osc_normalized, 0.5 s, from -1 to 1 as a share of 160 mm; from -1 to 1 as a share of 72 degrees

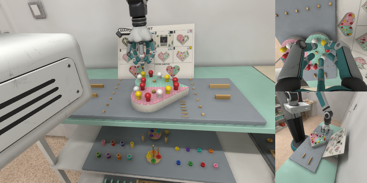R 637 60 953, 1 -1 -100, 71 -71 1, 42, tips 0 -29 146, 27 -9 146, 17 23 146, -17 23 146, -27 -8 146. Base. Camera 58 -228 1179, 75 42 -52, 45 -89 -8

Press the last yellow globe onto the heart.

[-0.315, -0.098, 0.333, 0.005, 0.004, 0.000, 0.37, 0.000, 0.000, 0.000, 0.000, 0.000, 0.000, 0.008, 0.009, 0.002, 0.000, 0.000, 0.000, 0.000, 0.000, 0.000, 0.000, 0.000, 0.000]
